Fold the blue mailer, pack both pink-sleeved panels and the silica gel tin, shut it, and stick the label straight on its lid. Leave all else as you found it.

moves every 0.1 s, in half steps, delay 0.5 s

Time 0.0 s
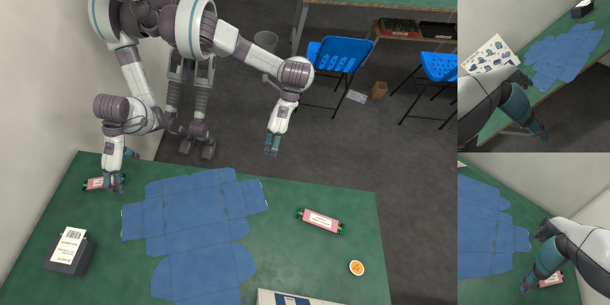C560 R402695342500600500471500404119t521486652i530630654m506630655e400732432 L538691377500600500528500596119t521513652i530370654m506370654e572709485

hold
R500496500 L500496500
R500486500e502488501 L500486500e500488500
R500472500498500499500e501474502 L500474500e500476500
R500460500e501462502 L500462500e501466498
R500450500e501454498 L500452500e502460494
R500440500e502444492 L500442500498500499500e504454491
R500446500e501450496 L500448500e503458495
R500456500e500456500 L500456500e501462496
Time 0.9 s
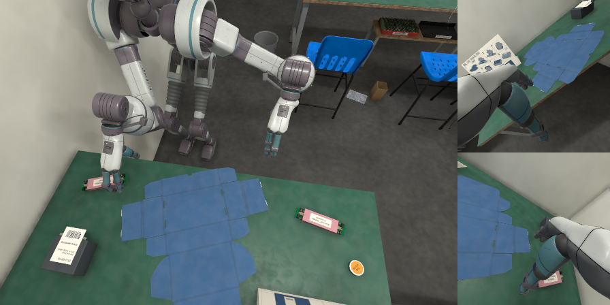C560 R402692342500600500471500404119t521486652i530630654m506630655e400729432 L538688377500600499528501596119t521513652i530370654m506370654e572706485

R500458500499500502500e499458502 L500460500e501462496
R500460500e501458504 L500460500e501462498
R500458500e501456504 L500460500e501462498
R500456500e501454504 L500458500e499462498
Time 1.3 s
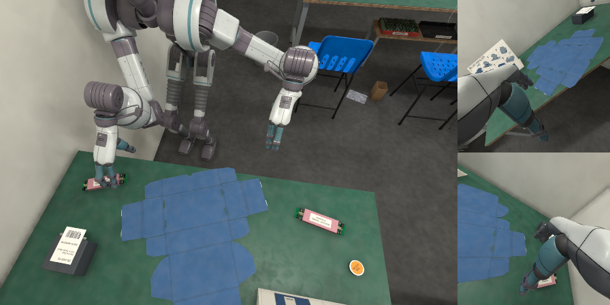C560 R402680342500600499471499404119t521486652i530630654m506630655e400719431 L538677377501600498528501596119t521513652i530370654m506370654e573697483

R500456500e502452507 L500456500499500502500e499462498
R500458500e502454509 L498458499e498462499
R500458500e502452509 L500458500e500460500
R500458500e501452511 L500458500e500460500
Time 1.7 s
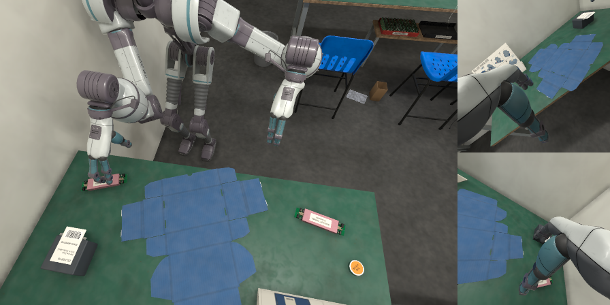C560 R402672342500600499471499404119t521486652i530630654m506630655e400712432 L538669377500600499528501596119t521513652i530370654m506370654e573691482

R500460500e503452513 L500460500e498460499
R500462500e504452516 L500462500e500460500
R500470500e503456521 L500466500501500498500e499462504
R499484502e501464527 L500478500e496468507
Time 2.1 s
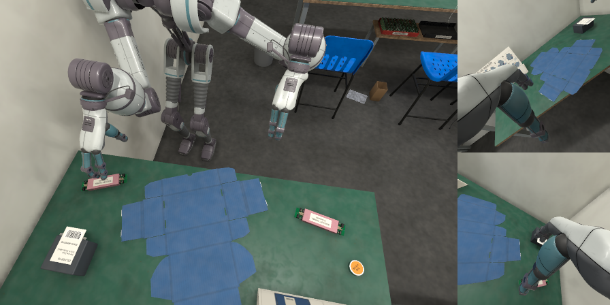C560 R402661342500600499471499404119t521486652i530630654m506630655e401698433 L538659377500600498528502596119t521513652i530370654m506370654e573680482

R499500502502500499500e501482521 L500494500502500499500e497484505
R500510500 L499504502e499496502
hold
hold
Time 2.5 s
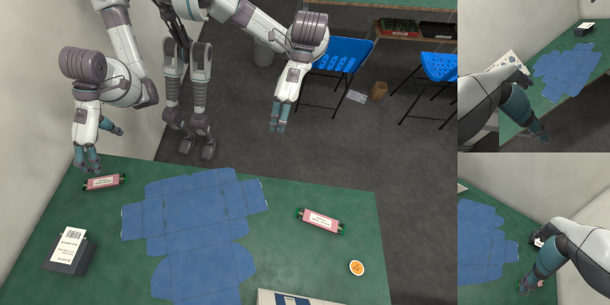C560 R402654342500600499471499404119t521486652i530630654m506630655e401691435 L538651377500600498528502596119t521513652i530370654m506370654e572674482

hold
hold
B500501501
B501503502
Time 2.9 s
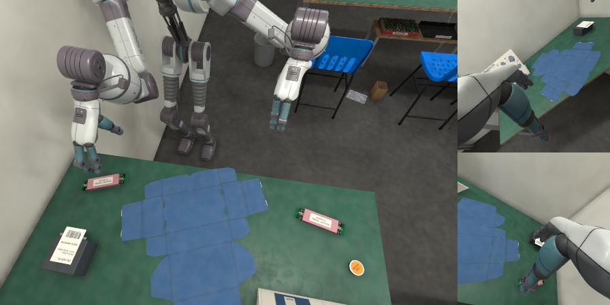C560 R402655343500600501471501404119t521486652i530630654m506630655e401686440 L538651377501600500528500596119t521513652i530370654m506370654e572669483

L501500498 B503507505
B504511508
B505515510
B506518512
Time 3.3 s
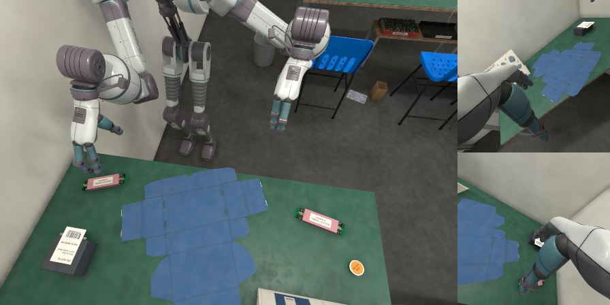C560 R402654342500600500471500404119t521486652i530630654m506630655e401686439 L538650377501600500528500596119t521513652i530370654m506370654e572669483

B506521514
B507524517
B509527519
B510530520
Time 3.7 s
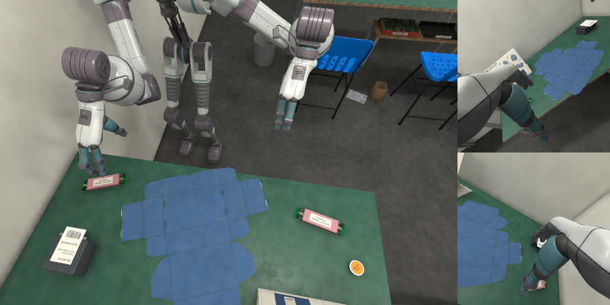C560 R408654340500600500473500404119t521486652i530630654m506630655e405686437 L543650377501600500526500596119t521513652i530370654m506370654e575669483

B510532521
B510534523
B511535525
B511537526
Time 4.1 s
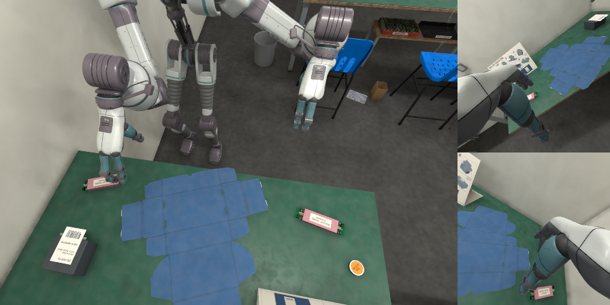C560 R424653334500600500477500403119t521486652i530630654m506630655e416686431 L558650377501600500522500598119t521513652i530370654m506370654e584669484

B512538526
B512539526
B512539527
B512539527
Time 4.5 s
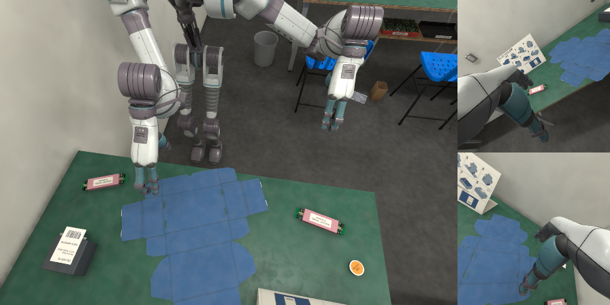C560 R452653325500600500485500401119t521486652i530630654m506630655e438686421 L582650378501600500514500599119t521513652i530370654m506370654e601669488

B512539527
B512539527
B512538526
B511536525
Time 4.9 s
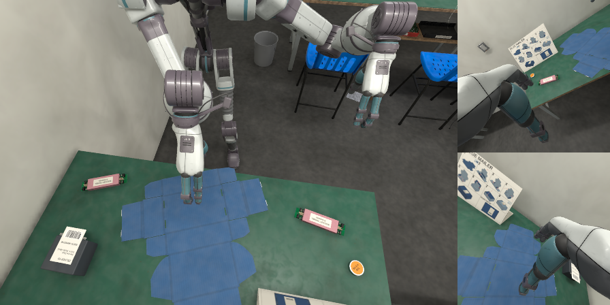C560 R478654319500600500492500400119t521486652i530630654m506630655e455686414 L604650381501600500508500600119t521513652i530370654m506370654e614669491

B511534524
B510533522
B509531521
B509528519
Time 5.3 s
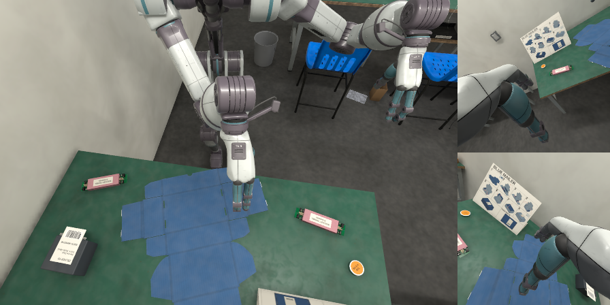C560 R513653314500600500501500400119t521486652i530630654m506630655e484686406 L633650387501600500498500600119t521513652i530370654m506370654e634669499

B508525517
B507522515
B506519513
B505516511
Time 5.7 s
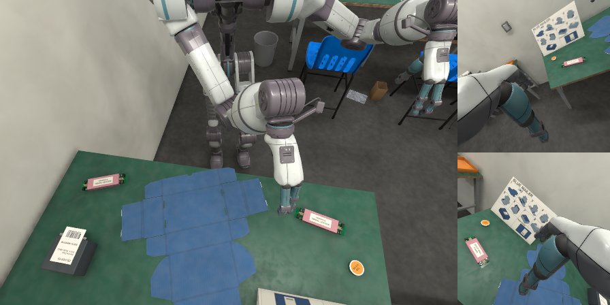C560 R539653312500600500508500400119t521486652i530630654m506630655e503686402 L653650394501600500492500600119t521513652i530370654m506370654e647669505

B504512509
B503509506
B502505504
hold
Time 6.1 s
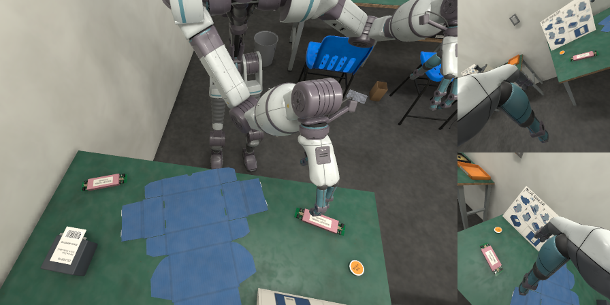C560 R556654312500600500512500401119t521486652i530630654m506630655e515686401 L666650398501600500487500599119t521513652i530370654m506370654e654669509

hold
hold
E490501
E466503
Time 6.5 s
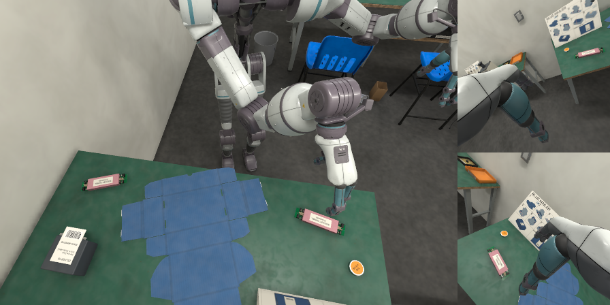C560 R565653313500600500514500401119t521486652i530630654m506630655e523686400 L673650401501600500485500599119t521513652i530370654m506370654e659669512

E434507
E401510
E375512
E359514
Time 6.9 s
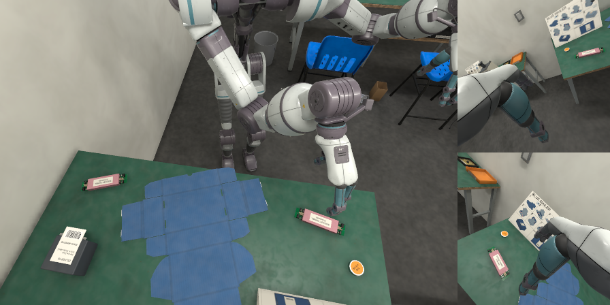C560 R564653313500600500514500401119t521486652i530630654m506630655e523686400 L673650402501600500485500599119t521513652i530370654m506370654e659669512

E356514
E365513
E386511
E417508
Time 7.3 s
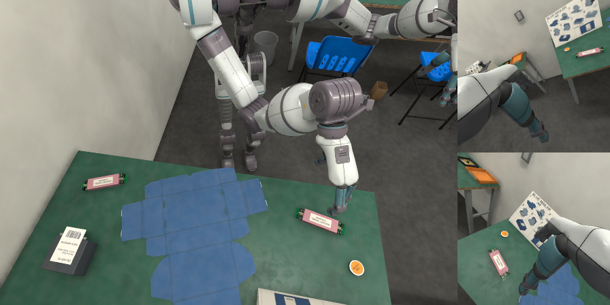C560 R565653313500600500515500401119t521486652i530630654m506630655e523686400 L673650402501600500485500599119t521513652i530370654m506370654e659669512

hold
hold
hold
hold
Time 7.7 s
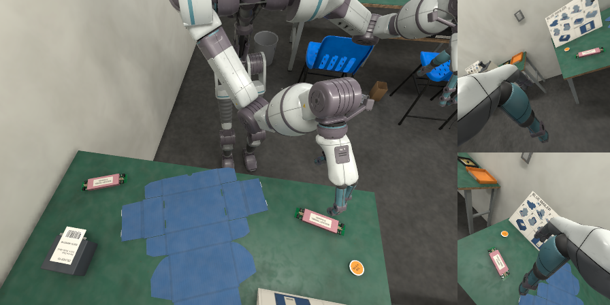C560 R565653313500600500515500401119t521486652i530630654m506630655e523686400 L673650402501600500485500599119t521513652i530370654m506370654e659669512

hold
hold
hold
hold
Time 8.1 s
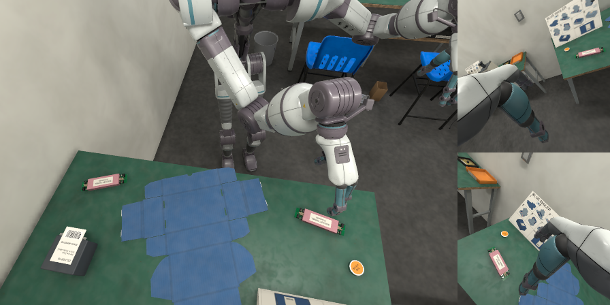C560 R565653313500600500515500401119t521486652i530630654m506630655e523686400 L673650402501600500485500599119t521513652i530370654m506370654e659669512

Li498500500m500512500
Li495500500m500542491
Li493500499m501567464
Li494500499m503560445
Lm501534453
Lm500510474
Lm501503491
Lm501500494
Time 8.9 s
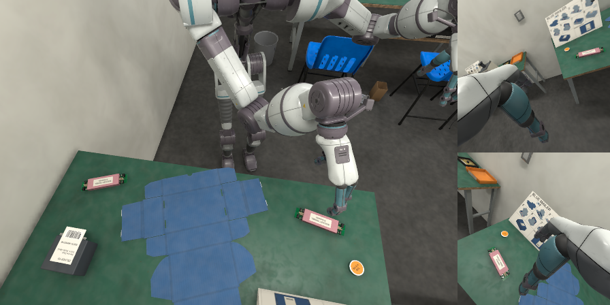C560 R565653313500600500515500401119t521486652i530630654m506630655e523686400 L673650402501600500485500599102t521514652i525371653m507412644e659669512

Lm501500496
hold
hold
Ri499500500m500498500
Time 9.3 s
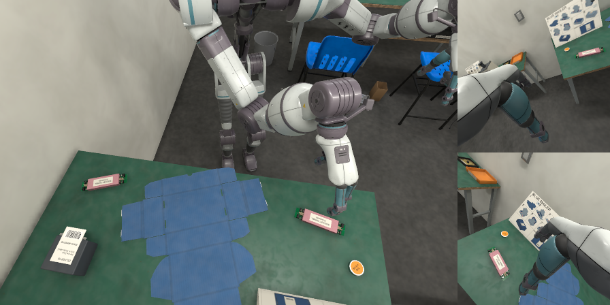C560 R565653313500600500515500401119t521486652i530630654m506630655e523686400 L673650402501600500485500599085t521514652i522371653m508445597e659669512

Ri497500500m500476498
Ri494500500m500446482
Ri493500499m502432454
Rm503450448
Rm502477461
hold
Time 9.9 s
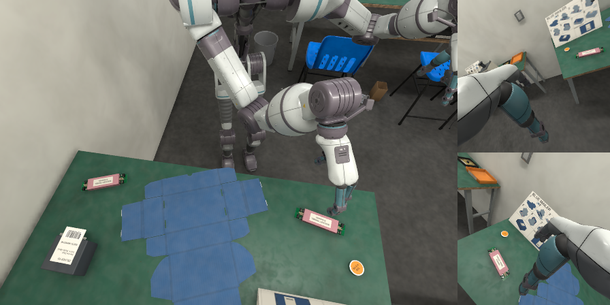C560 R565653313500600500515500401119t521486652i530630654m506630654e523686400 L673650402501600500485500599085t521514652i522371653m509445593e659669512

Rm500498492
Rm500500494
hold
hold
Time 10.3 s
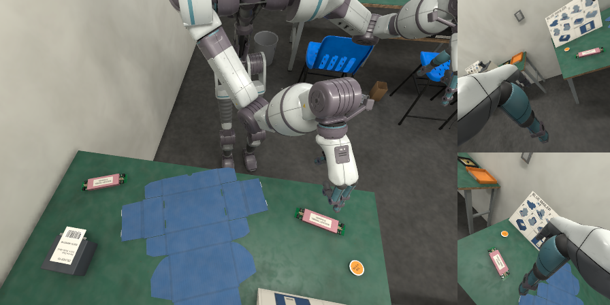C560 R565653313500600500514500401085t521486652i522626654m508557607e523686400 L673650402501600500485500599085t521514652i522371653m509445593e659669512

R462518499500492500500t500503501i499496501e440524479 L466524487503514503500t500497501i499511502
R427538498500484500500t500506501i499495500e376546460 L434548475509528505500t500493501i499514502
R404550495500482500500t500510501i500495500e346550456 L414552466511534504500t500490501i500516501
R403544494501482497500t500507502i500494501m500500499e339538461 L411544464509534505500t500489500i500512500
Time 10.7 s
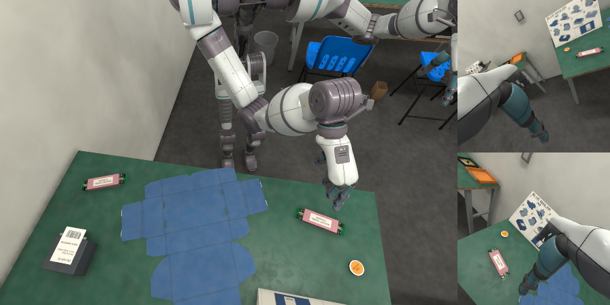C560 R565653313500600500515500401083t521486652i522625654m508554595e523686400 L673650402501600500485500599085t521514652i522371653m509445593e659669512

R406544496503482497500t500501500i500506498m501500500e334526468 L413542467506534508500t500490500i500511500
R412544500502480499500t500501500i500506498e331516476 L414542471507532510500t500490500i500510495
R410544501502480499500t500511501i500501500m500500499e326508485 L413540469506530513500t500489500i501511490
R407544498504482498500t500523502i500485502m500499496e328500494 L411538468504526514500t500490499i502510485
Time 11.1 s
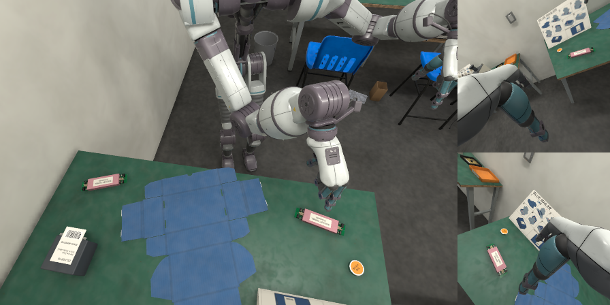C560 R558657313499600500520500402078t522489653i521620655m508555593e511691396 L667655399499600503495497600078t522511653i521380654m509445593e660669512

R406546496503482497500t500499500i500507498m500500501e357502514 L411536468505520515500t500489494i503509486
R409546497503480497500t500497499i500507498m500500501 L413540467505514515500t502489486i502503492
R410544499501480497500t500504500i500499500m500500499 L417546467505508515500t502489482i501502496
R411542498499482498500t500494498i500506498m500500501 L419548467505502515500t501495489
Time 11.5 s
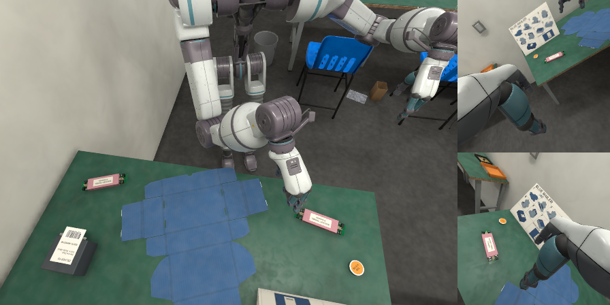C560 R536668312499600499535499406069t522495654i522615657m509555593e466698388 L645666392496599511523490597054t522496653i522398652m509445593e664666506

R411544498502482499500t500498499i500501499m500500501 L420550464504498514500t500496493
R409546497502482499500t500503500i500496500m500500499 L421552461502496510500t500499501i500502499
R409544497502482499500t500494499i500503499m500500501 L422554459t500495501i501505498m500500497e477542458
R411544498500482500500 L420554459499496503500t501499498i500500499m499500500e469550455
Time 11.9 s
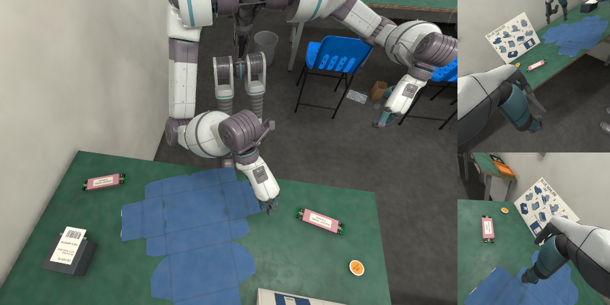C560 R518677312499600500546500411062t522503655i522615656m509554592e445698391 L628673386489598516536489592036t523483648i524408637m509445593e665666501

R411544498500482500500e437498546 L418552460498496501500t500498499i500502500m500501500e465552452
R411546498500482500500e441496544 L418552460497496497500t500501497i499497501m500500502e462554449
R411544497500482500500t500499500e442492542 L417548458496496495500e456554447
R411544497500482500500 L416542459495496494500e450554444
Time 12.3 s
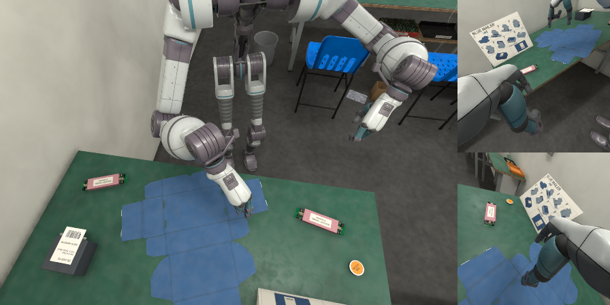C560 R499686311500600500558500419062t522502654i522615656m509554592e427700401 L610684379480596520538489592029t524477635i525408635m509445593e665669492

R411544498502482499500 L412540461494496492500e446554443
R410544499502482499500 L410538462493496490500e439552442
R409544497500482500500 L410534462493496490500e434550442
R411546498500482500500 L408530463491496489500e430548442
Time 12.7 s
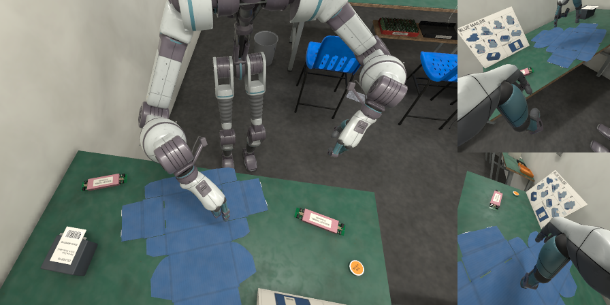C560 R480695311500600500569500428070t521497653i522619655m509554593e413699411 L593696371480596520536489593026t524474635i525410635m508446592e658680481

R411544498500482500500 L405528464490494487500
R418540498500484500500 L403524465490492487500
R448524497 L402520468487492486500
R482510499500498500500 L401518470484490485500
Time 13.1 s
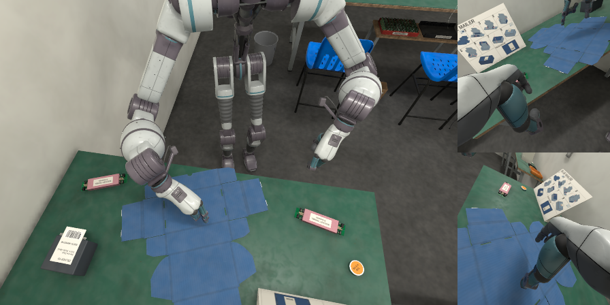C560 R458706311500600500580500440070t521496653i522619655m509554593e399695421 L572706361486598516532490594028t524475633i524408635m508445593e643694465

L401514475483486486500
L399510480482484489500
L397506485479482488500
L397506490477480488500
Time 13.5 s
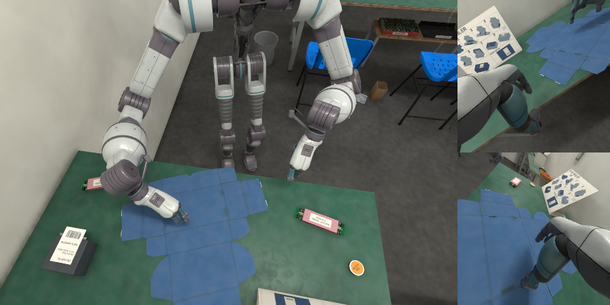C560 R442714310500600500586500449070t521496653i522619655m509554593e393692424 L555711354493599510527492596028t524475633i524408635m508445593e630701455

L399502495474478492500
L410500501473478495500
L447498504480486496500
L484500503
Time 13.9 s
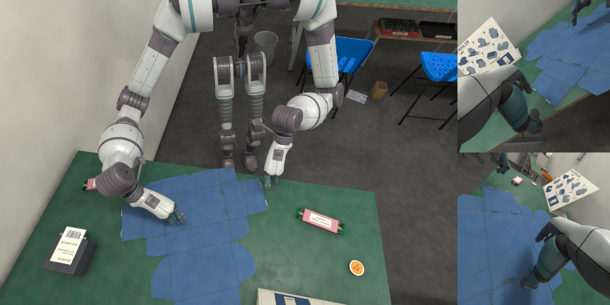C560 R440715310500600500587500450070t521496653i522619655m509554593e392692424 L534714348502600499518501598028t524475633i524408635m508445593e611709447

L500502500
hold
hold
R498500501
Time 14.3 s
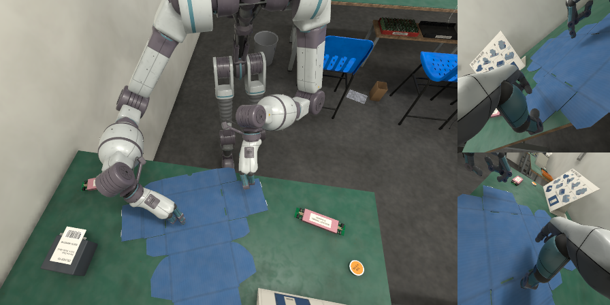C560 R439715310500600500587500450070t521496653i522619655m509554593e392692424 L513715345509598482502518598028t524475633i524408635m508445593e590715446

Re517512499
Re542528496
Re558538493
R502500499e564540491
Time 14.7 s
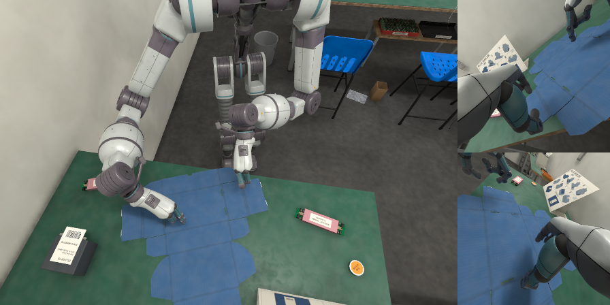C560 R440715310500600500587500450070t521496653i522619655m509554593e392692424 L511715346511597479500521598028t524475633i524408635m508445593e587716446

Re568536489
Re569532486
Re570528484
R502500499e569528482
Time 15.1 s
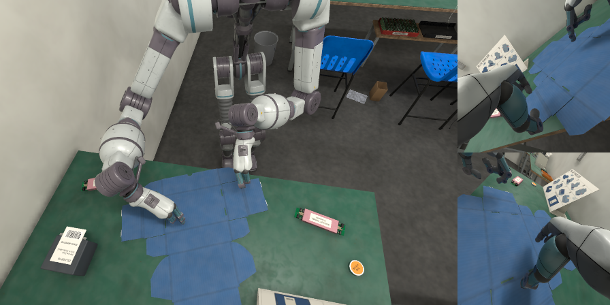C560 R439715310501600500587499450070t521496653i522619655m509554593e399697424 L511715346511597479501521598028t524475633i524408635m508445593e588716446

Re568522480
Re570520479
Re565514479
hold
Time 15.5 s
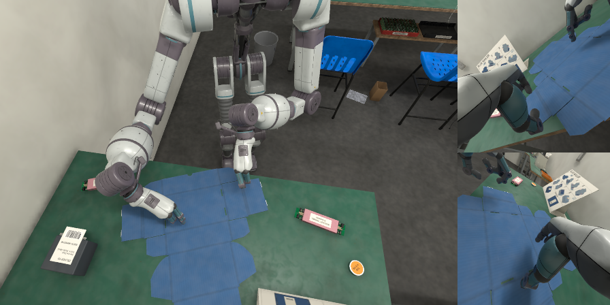C560 R439715310501600500587499450070t521496653i522619655m509554593e414704422 L511715346511597479501521598028t524475633i524408635m508445593e587716446

hold
hold
L498528501e508500507
L496554500500498500500e508502518
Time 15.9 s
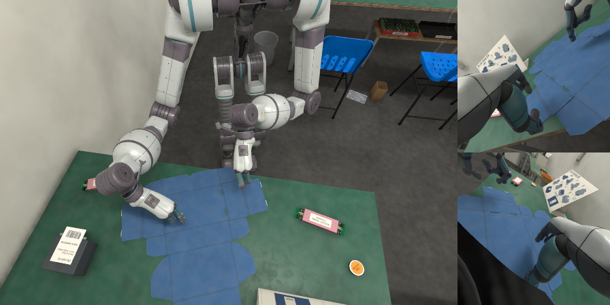C560 R440715310501600500587499450070t521496653i522619655m509554593e425708419 L511715346511597479501521598028t524475633i524408635m508445593e587716446

L494564501e505504522
L492558501
L495548502
L497532499
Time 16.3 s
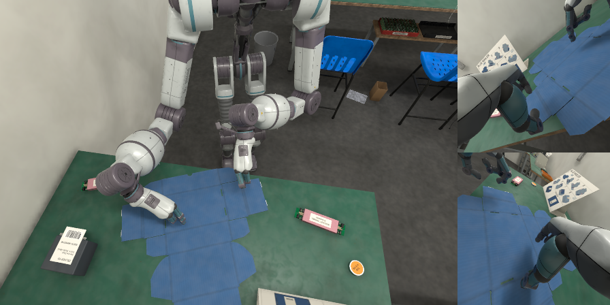C560 R440715310500600500587500450070t521496653i522619655m509554593e430709418 L511715346511597479501521598028t524475633i524408635m508445593e588716446

L493516490
L485506482
L479502477
L476500471t501500500
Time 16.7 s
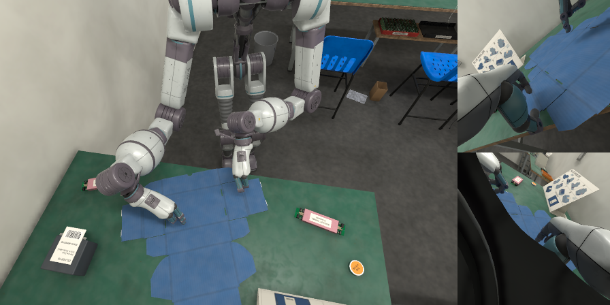C560 R440715310500600500587500450070t521496653i522619655m509554593e430709418 L509727346511597479500521598028t524475633i524408635m508445593e589717450

L475500470
L475500470e478496471
L473500470e477494469
L477498473t501500501
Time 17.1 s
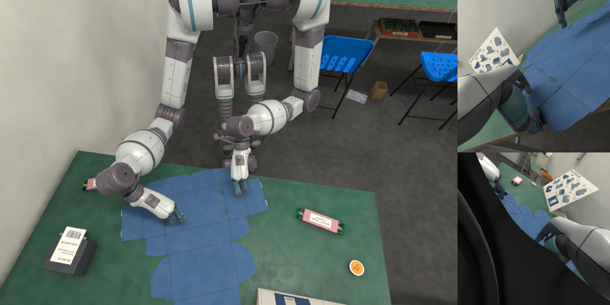C560 R440715310500600500587500450070t521496653i522619655m509554593e430709418 L507731343511597479500521598028t523475633i524408635m508445593e586717449

L492484486
L507470497500504500500t501500500
L513472485503518501500
L511482466505530502500
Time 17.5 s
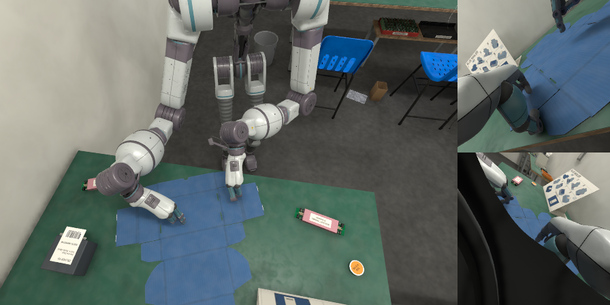C560 R440715310500600500587500450070t521496653i522619655m509554593e429709418 L502731338511597480500521598028t524475633i524408635m508445593e582716445

L509488452505536502500e553474447
L507488448505536502500t499500500e555468442
L507486448506536504500
L507486448506538504500
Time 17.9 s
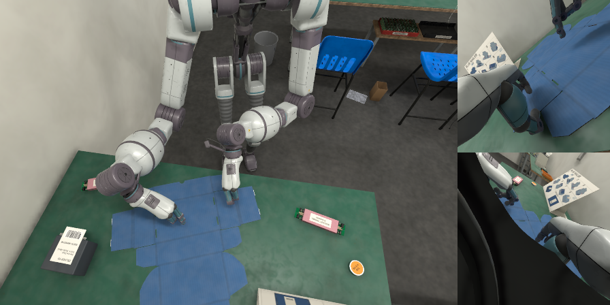C560 R439715310500600500587500450070t521496653i522619655m509554593e429709418 L500727334510597479503520598028t525475634i524408635m508445593e582715439

L507488448506538504500
L507488448506538504500
L506488449506538504500
L506488447506536504500
